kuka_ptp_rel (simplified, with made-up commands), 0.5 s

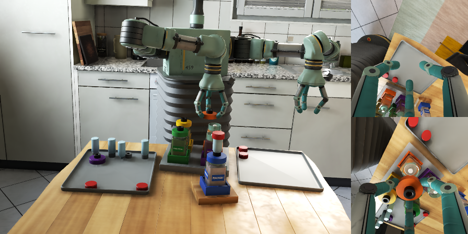R joints 101 18 -99 112 -112 98 -109, 392 -26 182, 0 -1 -100, 99 -14 0, 51, tips 0 -33 146, 29 17 146, -30 17 146. L joints 91 59 -82 107 -129 123 51, 441 334 209, 0 0 -100, 71 71 0, 49, tips 0 33 147, 28 -16 147, -28 -16 146. Torso joints 333. Base. Camera 1587 -380 525, -94 18 -28, 18 98 4

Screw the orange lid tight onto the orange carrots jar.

R: PTP_REL {A1 -0.02, A2 -1.29, A3 -0.03, A4 -0.58, A5 0.19, A6 -0.39, A7 -0.77}
R: GRIP(36.2)
L: GRIP(48.8)
